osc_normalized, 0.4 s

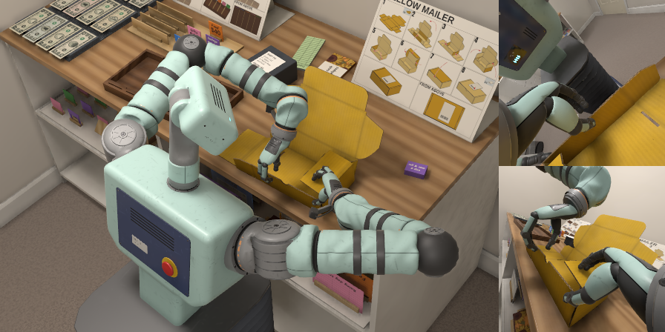R 416 -80 875, 3 60 -80, 74 52 43, 53, tips 13 8 105, 18 70 105, 5 78 105. L 388 45 882, 8 0 -100, 100 5 8, 22, tips 13 -22 104, 18 -57 105, 3 -56 105. Base. Camera -508 -832 2230, 47 50 -72, 67 -74 -8

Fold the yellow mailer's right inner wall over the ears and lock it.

[0.006, 0.003, -0.003, -0.010, -0.015, 0.015, 0.10, 0.001, 0.010, -0.003, 0.000, -0.015, 0.000, -0.002, -0.011, -0.001, 0.217, -0.024, 0.506, -0.206, -0.108, 0.228, 0.13, 0.000, 0.032, 0.000, 0.000, -0.033, 0.000, 0.000, -0.036, 0.000, 0.000, 0.000, 0.000]
